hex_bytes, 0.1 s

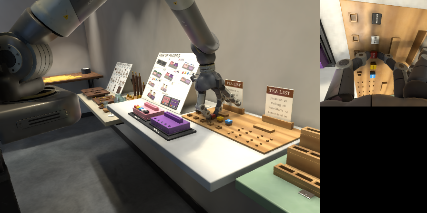R 193 299 863, 10 99 6, 86 -12 49, 16, tips 0 -20 176, 30 124 158, 0 19 179, -30 120 161. Base. Camera 327, -2 29 96, 100 7 0

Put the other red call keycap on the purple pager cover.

800800800800800800FEF80080080080080080080080C8058007D2820800800800
